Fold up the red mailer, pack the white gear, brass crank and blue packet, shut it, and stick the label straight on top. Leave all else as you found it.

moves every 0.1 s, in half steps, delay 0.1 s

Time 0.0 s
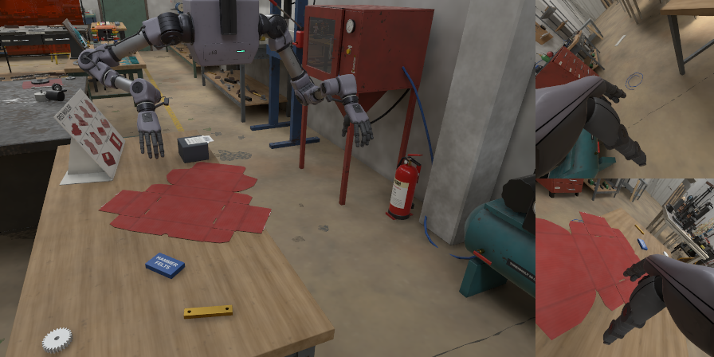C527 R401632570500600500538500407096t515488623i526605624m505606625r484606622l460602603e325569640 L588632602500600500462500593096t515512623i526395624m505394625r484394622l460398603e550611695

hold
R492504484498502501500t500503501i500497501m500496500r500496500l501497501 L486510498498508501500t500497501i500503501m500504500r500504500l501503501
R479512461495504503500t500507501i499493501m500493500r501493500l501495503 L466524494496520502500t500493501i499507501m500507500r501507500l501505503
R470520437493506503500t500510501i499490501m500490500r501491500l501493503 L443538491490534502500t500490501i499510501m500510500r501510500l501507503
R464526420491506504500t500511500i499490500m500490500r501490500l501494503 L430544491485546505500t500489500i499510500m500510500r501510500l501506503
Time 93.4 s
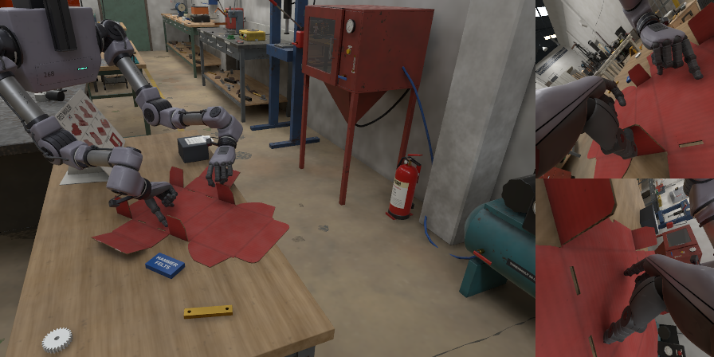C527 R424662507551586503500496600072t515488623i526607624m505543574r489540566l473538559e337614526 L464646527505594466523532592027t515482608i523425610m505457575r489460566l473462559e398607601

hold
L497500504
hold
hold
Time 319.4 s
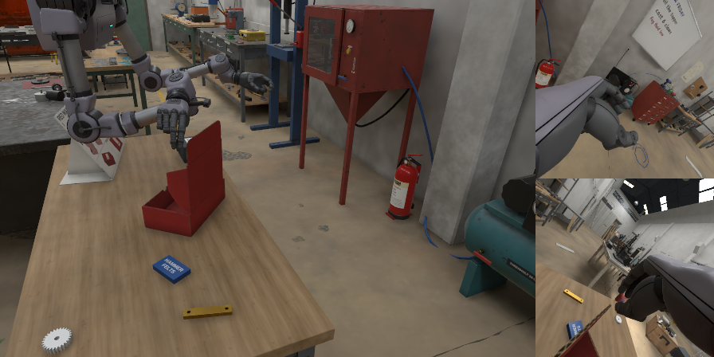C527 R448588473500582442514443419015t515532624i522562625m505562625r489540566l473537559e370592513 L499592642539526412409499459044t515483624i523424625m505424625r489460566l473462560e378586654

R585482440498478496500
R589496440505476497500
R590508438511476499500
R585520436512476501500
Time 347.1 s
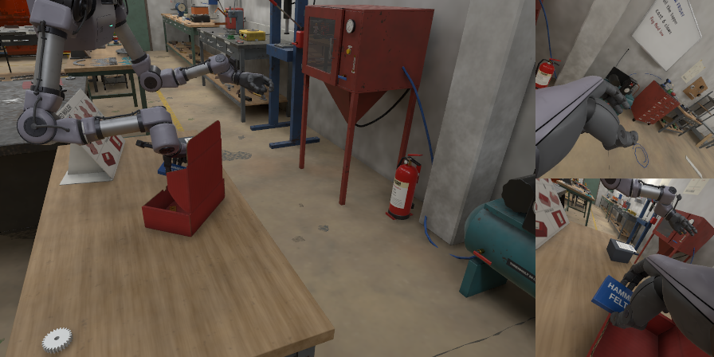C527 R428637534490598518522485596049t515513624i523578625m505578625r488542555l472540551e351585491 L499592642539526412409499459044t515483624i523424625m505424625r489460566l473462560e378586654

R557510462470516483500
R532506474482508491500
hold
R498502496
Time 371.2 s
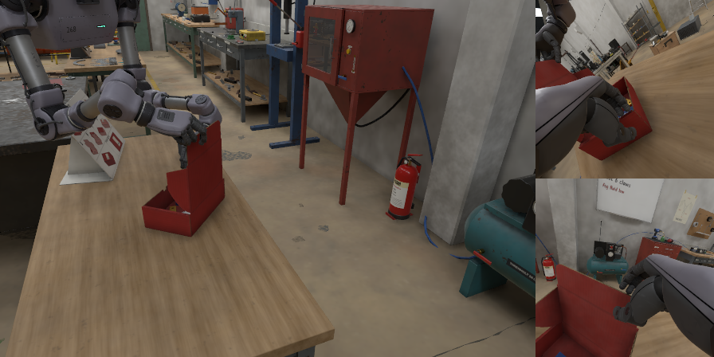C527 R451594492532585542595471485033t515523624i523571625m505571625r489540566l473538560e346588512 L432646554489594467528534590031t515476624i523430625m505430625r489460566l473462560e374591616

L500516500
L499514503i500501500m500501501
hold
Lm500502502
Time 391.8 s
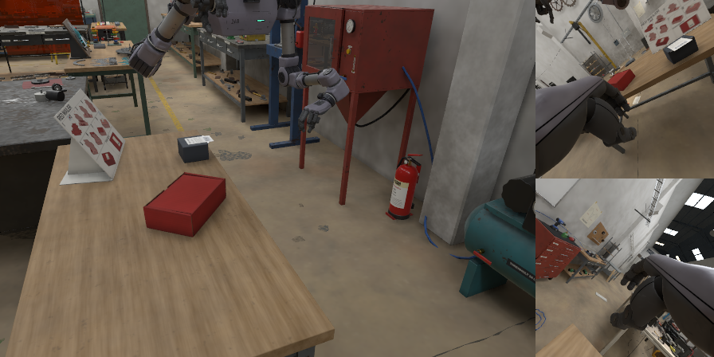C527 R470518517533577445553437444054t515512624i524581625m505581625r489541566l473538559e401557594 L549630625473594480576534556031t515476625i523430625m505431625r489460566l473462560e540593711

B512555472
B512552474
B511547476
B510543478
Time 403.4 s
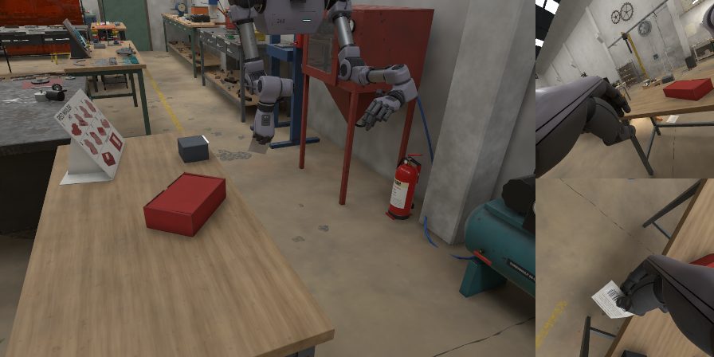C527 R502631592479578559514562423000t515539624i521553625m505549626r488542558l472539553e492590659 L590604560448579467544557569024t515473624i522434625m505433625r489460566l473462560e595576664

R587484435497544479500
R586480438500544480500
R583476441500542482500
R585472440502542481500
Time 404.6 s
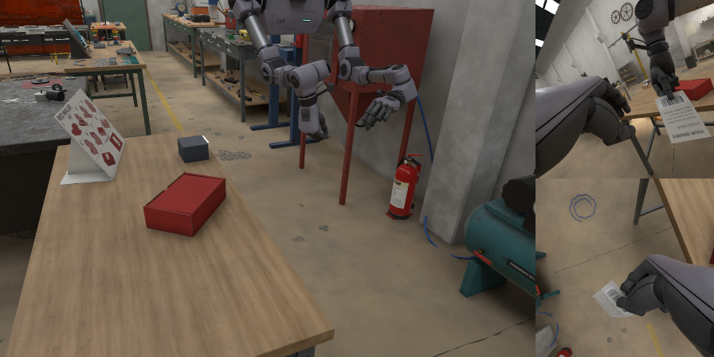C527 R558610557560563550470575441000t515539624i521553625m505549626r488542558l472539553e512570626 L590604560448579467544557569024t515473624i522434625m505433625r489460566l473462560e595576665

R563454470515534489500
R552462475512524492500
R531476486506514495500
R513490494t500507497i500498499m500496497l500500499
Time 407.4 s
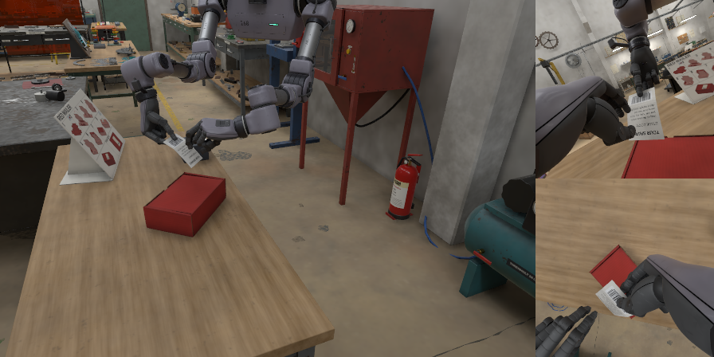C527 R429602514581554479443582491000t515539624i521553625m505549625r488542558l472539552e440563601 L450604506440579513580557518024t515473624i522434625m505433625r489460566l473462560e527576576

hold
hold
hold
hold
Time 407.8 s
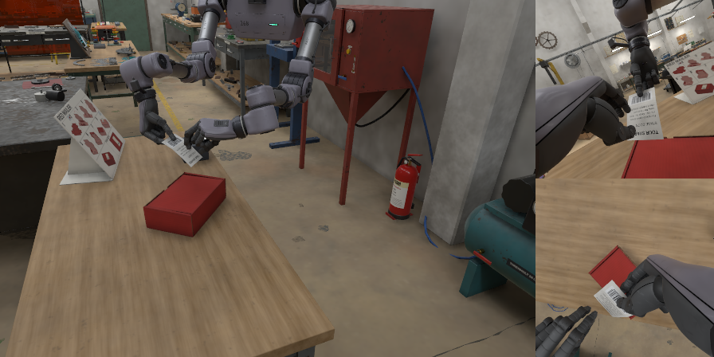C527 R429602514581554479443582491000t515539624i521553625m505549625r488542558l472539552e441563601 L450604506440579513580557518024t515473624i522434625m505433625r489460566l473462560e527576576

hold
hold
R500504500 L500504500
R500514500e500514500 L500514500e500514500
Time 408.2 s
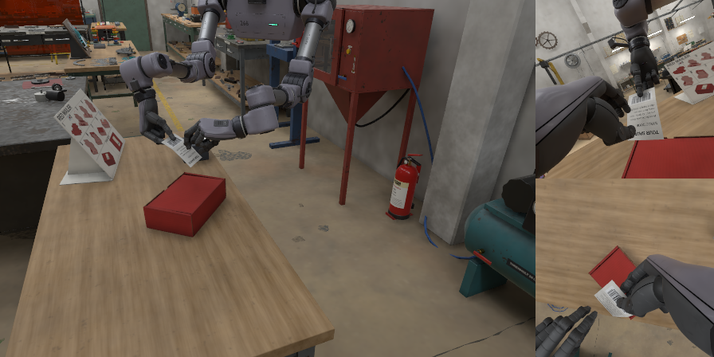C527 R429602514581554479443582491000t515539624i521553625m505549625r488542558l472539552e441563601 L450604506440579513580557518024t515473624i522434625m505433625r489460566l473462560e527576576

R500530500e500530500 L500528500e500530500
R501544502e500542500 L500544500e500542500
R500554500e498546501 L500554500e500544500
R500552500e498544501 L500552500e500544500
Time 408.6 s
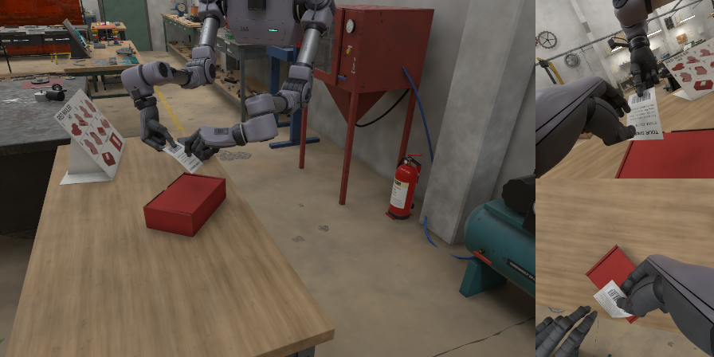C527 R429610514581554479443582491000t515539624i521553625m505549625r488542558l472539552e441571601 L450613506440579513580557518024t515473624i522434625m505433625r489460566l473462560e527583576

R500546500e500544500 L500546500e500544500
R500540500e500542500 L500542500e500542500
R500542500e500542500 L500542500e500542500
R500542500e500542500 L500542500e500542500
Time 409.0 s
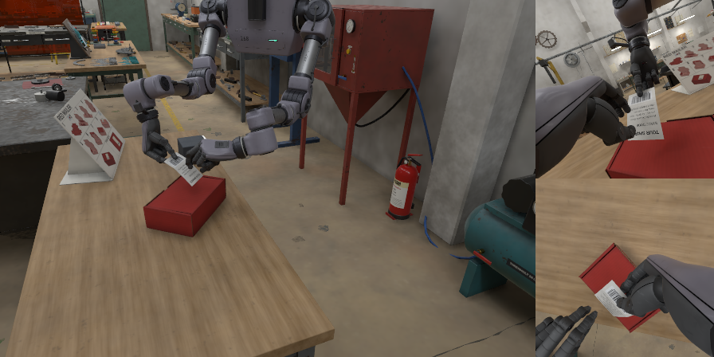C527 R429620514581554479443582491000t515539624i521553625m505549625r488542558l472539552e440579601 L450622506440579513580557518024t515473624i522434625m505433625r489460566l473462560e527592576

R500540500e500542500 L500540500e500544500
R500532500e500542500 L500532500e500544500
R500522500e501534497 L500520500e499536503
R500506500
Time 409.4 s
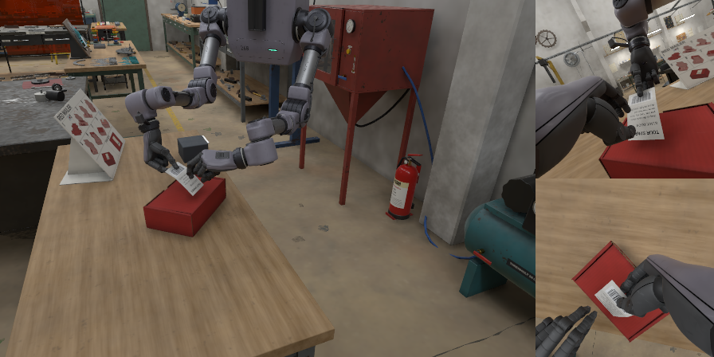C527 R429627514581554479443582491000t515539624i521553625m505549625r488542558l472539552e441588601 L450629506440579513580557518024t515473624i522434625m505433625r489460566l473462560e527601576

hold
hold
hold
hold
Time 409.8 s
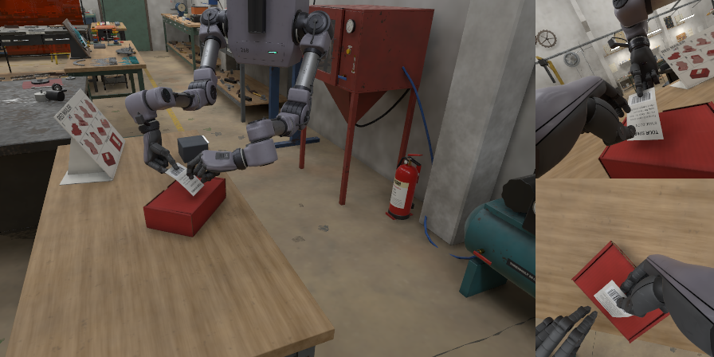C527 R429626514581554479443582491000t515539624i521553625m505549625r488542558l472539552e441588601 L450629506440579513580557518024t515473624i522434625m505433625r489460566l473462560e527601576

R500512500496500497500
R499522503495500494500
R499534503
R501540502 L498504501
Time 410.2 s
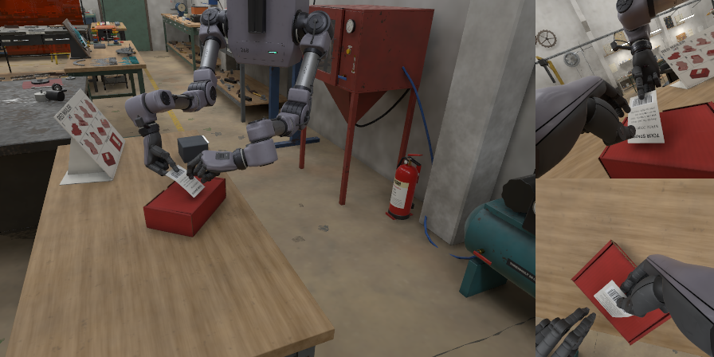C527 R429630514583552478445583489000t515539624i521553625m505549625r488542558l472539552e440590602 L450629506440579513580557518024t515473624i522434625m505433625r489460566l473462560e527601576

R498538501 L490514502
R495532503 L478524506
R490526502 L471534509
R490524502 L471540509
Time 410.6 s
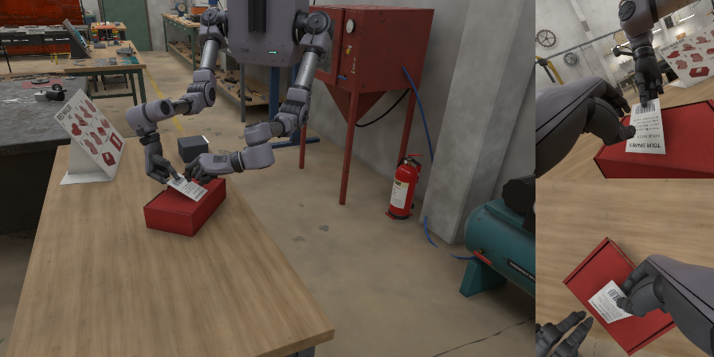C527 R428637515583552478445583489000t515539624i521553625m505549625r488542558l472539552e439590603 L446633507440579513580557518024t515473624i522434625m505433625r489460566l473462560e525600576

R492522502 L475540507
R495522503 L480536505
L490532502
R497504499 L498524501
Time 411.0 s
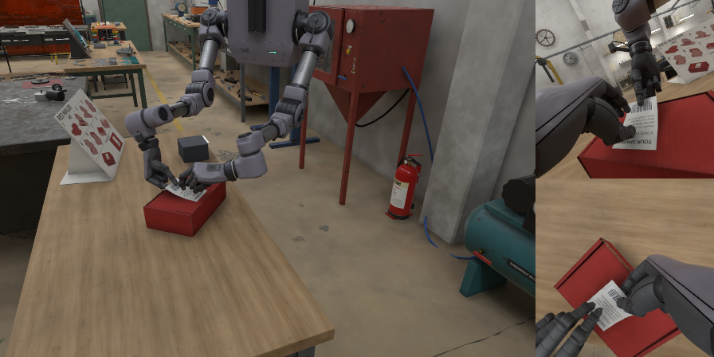C527 R427641515583551478445583489000t515539624i521553625m505549625r488542558l472539552e437590603 L442641508440579513580558518024t515472624i522434625m505433625r489460566l473462560e522599575

L502520499
R500500500 L500520500t499503501
L499522503t498506502
L499522503t497510503
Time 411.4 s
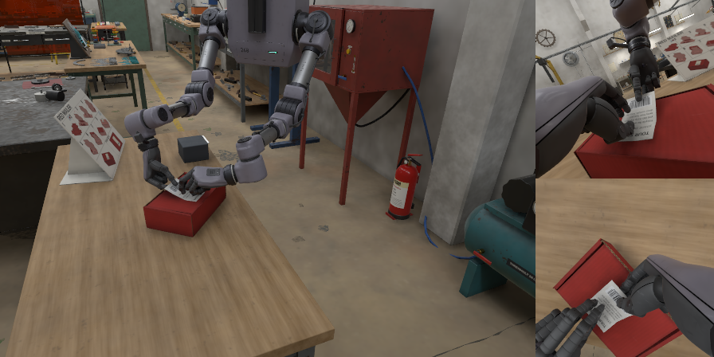C527 R427641515583552478445583489000t515539624i521553625m505549625r488542558l472539552e437590603 L442643507440579513580558518015t517464622i522434625m505433625r489460566l473462560e522598574

L500520504t497513503
Lt496517504
Lt495520504
Lt494523504
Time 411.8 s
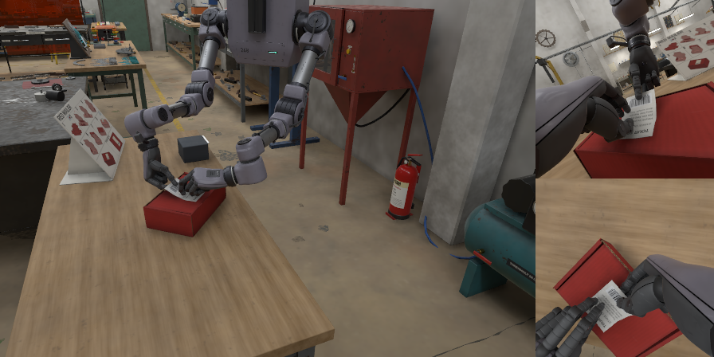C527 R427641515583552478445583489000t515539624i521553625m505549625r488542558l472539552e437590603 L442644507440579513580558518013t518461621i522434625m505433625r489460566l473462560e522597573

Lt493525504
Lt493527504
Lt493529504
Lt492530504
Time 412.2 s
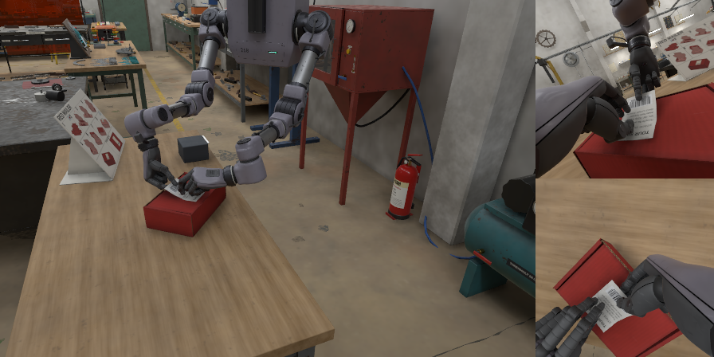C527 R427641515583552478445583489000t515539624i521553625m505549625r488542558l472539552e437590603 L442643507440579513579558518015t518463622i522434625m505433625r489460566l473462560e522597573

Lt492532503
Lt491533503
Lt491534502
R504502503 Lt491536502
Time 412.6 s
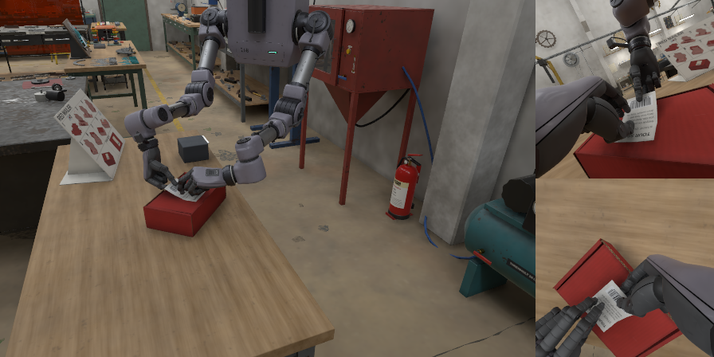C527 R427641515583552478445583489000t515539624i521553625m505549625r488542558l472539552e437590603 L441643507439579513579558518017t517465623i522434625m505433625r489460566l473462560e522597573

Lt490536502
Lt490537501
Lt490537501
hold
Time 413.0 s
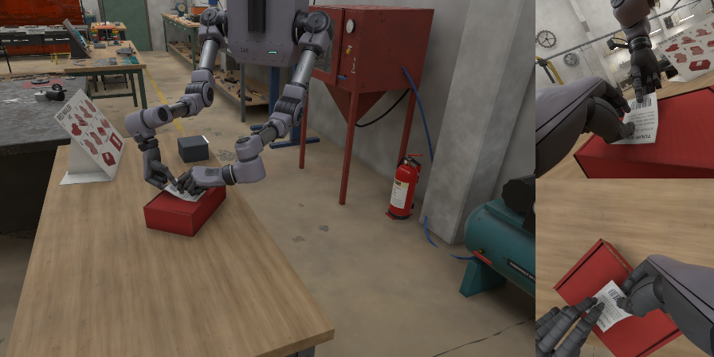C527 R427641515583552477445583489000t515539624i521553625m505549625r488542558l472539552e437590603 L441642507439578513579558518019t517467623i522434625m505433625r489460566l473462560e522597573

R504500503t500503499i500499500m500498499 Lt489537500
R504498505t500499500i500499500m500499500 Lt489538500
R506496504i500501500m500501500 Lt489538500
R507496506 Lt489537501
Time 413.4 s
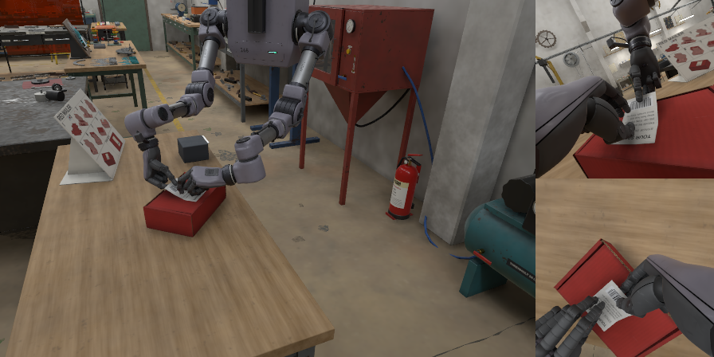C527 R427640515583552477445583489000t515538624i521554625m505549625r488542558l472539552e438590603 L441642507439578513579558518020t517468623i522434625m505433625r489460566l473462560e522597573

R507496506t500499500i500501500m500502500
R507496506i500501500m500502500 Lt489537500
R503498507t500495500i500505500m500506500 Lt488537500
R494500510t500492500i501510499m500514499r500499504l500499504
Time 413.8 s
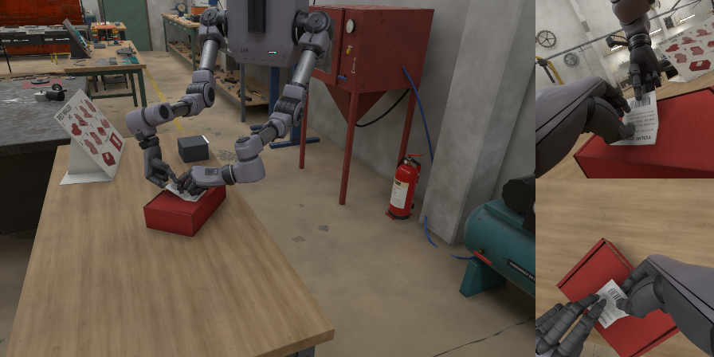C527 R428639515583552477445583489004t515536624i521557625m505553625r488542558l472539552e439591604 L441642507439578513579558518020t516468623i522434625m505433625r489460566l473462560e522597573

R483500510t500492500i501511499m500516499r500498506
R474500510t500496500i501508499m500513499r500498506l500499505 Lt488537500
R466500512m500507501r500499504l500499504
R460500514m500506501 Lt489538500
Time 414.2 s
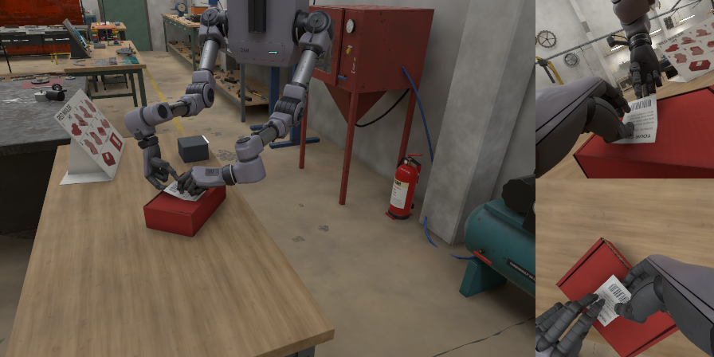C527 R426639516583551478446584489022t515529624i523570625m505565625r489540564l473538557e437591604 L441642507439578513579559518019t516467623i522434625m505433625r489460566l473462560e521597573

R449492518501500502500i500499500r500500502l500500502 Lt489537500
R431472523i500498500
R423460525i500497499
R432458521i500495499m500498500 Lt491538501
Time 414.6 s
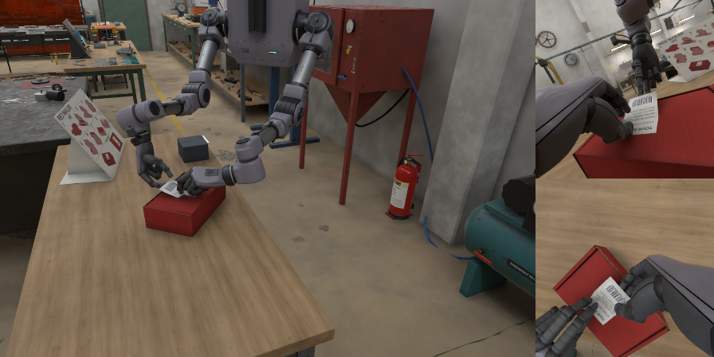C527 R418635519584550479447584489025t515529624i523571626m505569625r489540566l473538559e431591605 L440642507439578513579559518022t515467622i522434625m505425628r489460566l473462560e521597573

R450470515i499494498m500496500 Lt498512502i500502499m500511496r500500499l500500499
Ri500496499m500496500 Lt501495499i500506499m500513496r500500497l500500497
R500500504i500498500 Lt502486496i499509498m500514495
Lr500500497l500500497
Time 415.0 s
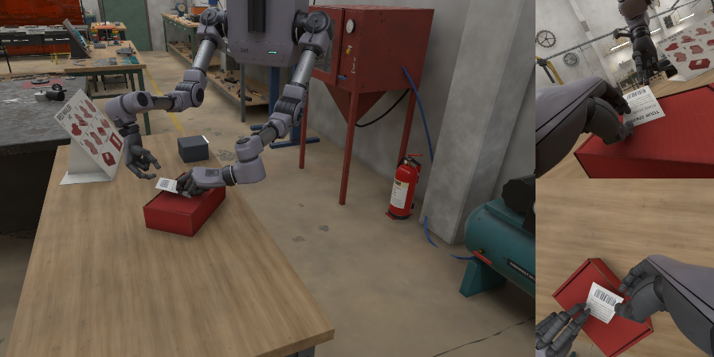C527 R412631521583551478446583489020t515529624i522564624m505565625r489540566l473538559e428591606 L442644507440579513580558518015t516462621i522439624m505425628r489460564l473462557e522597573

Ri500500501 Lr500500497l500500498
Lt500498500i500499500m500518494r500500497l500500498
Lt499502501i500496501m500516495r500500497l500500498
R499502503 Lt499505502i500495501m500514495r500500497l500500498
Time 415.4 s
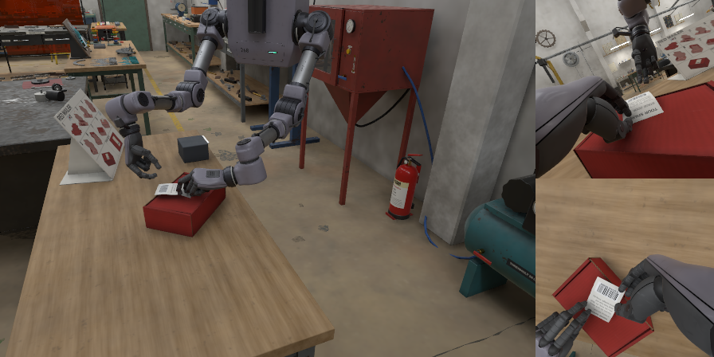C527 R412631521583551478446583489020t515529624i522564625m505565625r489540566l473538559e428591606 L442644507440579512580558518013t517460620i522441623m505424628r489460560l473462555e522597573

R499504503 Lt499508502i500495501m500513496l500499498
Lt499509503m500512496r500499498
Lt499508503l500499499
Lt499504502i500501500m500513496r500498499l500499499
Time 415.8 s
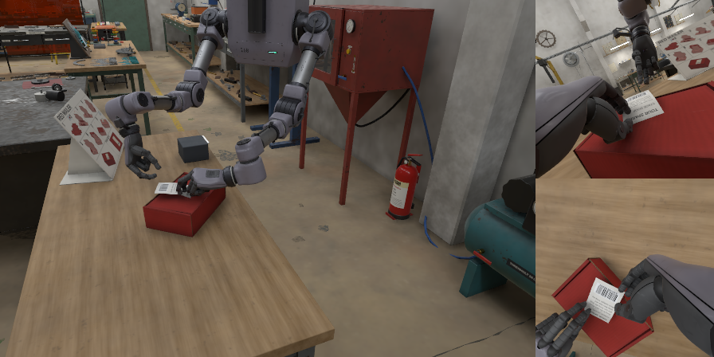C527 R411631521583551478446583489020t515529624i522564625m505565625r489540566l473538559e428591606 L442644507440579512580558518016t517461621i522436624m505425627r488459558l473461553e522597573

R500502500 Lt499500500i500503499m500515495
R496512491496498500500 Lt499499500i500504499r500499499l500499499
R491524480491496500500 Lt499500500r500499499
R486532471484492499500 Li500501500l500499499
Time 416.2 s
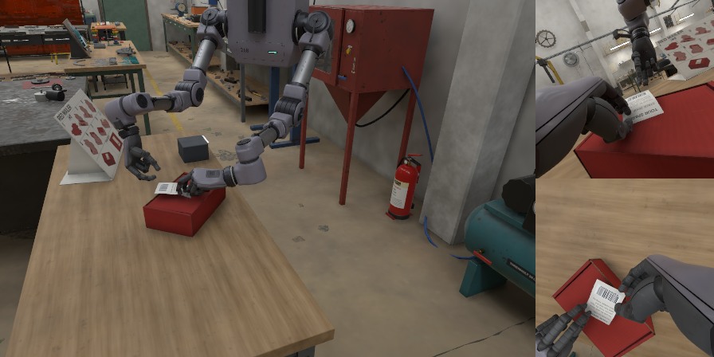C527 R410634518583551478446583486020t515529624i522564625m505565625r489540566l473538559e426589605 L442644507440579512580558518014t517461620i522440623m505424628r488457557l472460552e522597573

R485534467482490500500
R485532472483492501500
R492526479487494501500 Lt499501501i500499500
R503518488 Lt499502501
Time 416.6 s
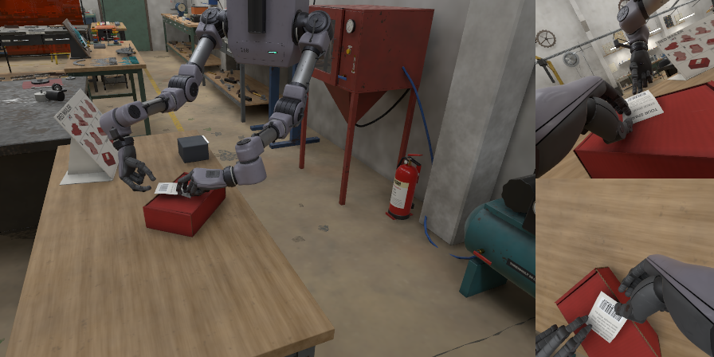C527 R408640512585548478447581473020t515529624i522564625m505565625r489540566l473538559e422582601 L442644507440579512580558518014t517461620i522440623m505424627r488457556l472460551e522597573

R511508495497500499500
R518504500
R521502503
R524502504
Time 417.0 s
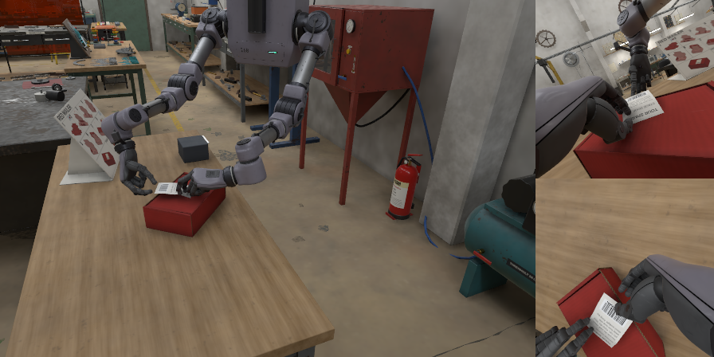C527 R411641511585547477448580472020t515529624i522564625m505565625r489540566l473538559e424583601 L442644507440579512580558518014t517461620i522439623m505425627r488457556l472460551e522597573

R522502505 Lt499501501
R520502506 Lt499500501i500501500
R520502506
R515500504
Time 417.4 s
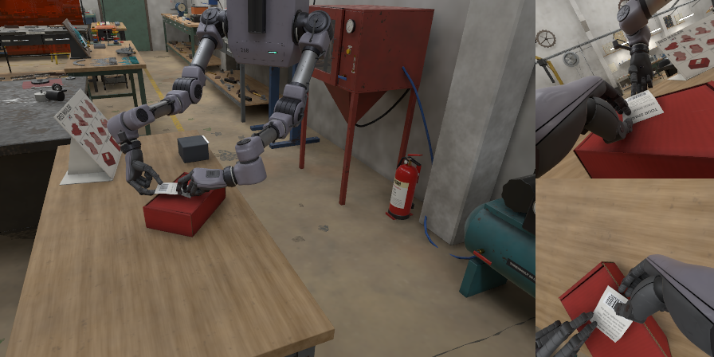C527 R415640512585547477447580472020t515529624i522564625m505565625r489540566l473538559e427587603 L442644507440579512580558518014t517461621i522440623m505424628r488457556l472460551e522597573

Lt499501501
hold
Lt499503501i500499500
Ri500498500m500499500 Lt499504502i500498501m500514496
Rt500504500i500495500m500495500
hold
